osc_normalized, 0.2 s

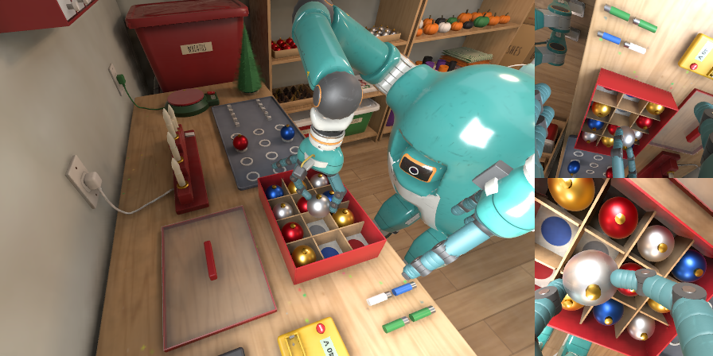R 463 27 123, 8 -7 -99, 58 -81 11, 95, tips 0 -61 146, 12 -3 138, -12 105 127. L 370 252 221, 9 -24 -97, 95 33 1, 126, tips 0 75 145, 12 -74 147, -12 -74 147. Base. Camera 655 364 534, -20 -70 -69, -95 30 -4

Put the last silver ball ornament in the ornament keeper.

[-0.011, -0.001, -0.109, 0.010, 0.004, -0.013, -0.26, 0.000, 0.000, 0.000, 0.000, 0.000, 0.000, 0.000, 0.000, 0.000, 0.000, 0.000, 0.000, 0.000, 0.000, 0.000, -1.00, 0.000, 0.000, 0.000, 0.000, 0.000, 0.000, 0.000, 0.000, 0.000, 0.000, 0.000, 0.000]
